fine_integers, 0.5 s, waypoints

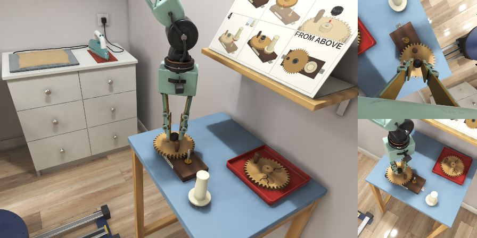R 825 -339 91, 0 0 -100, -81 59 0, 29. Camera 448 -948 594, 46 71 -53, 86 -50 6
82501,-33913,9061,-14220,28012,-54,2943

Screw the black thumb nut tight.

82499,-33916,9046,-8648,30208,-46,2071
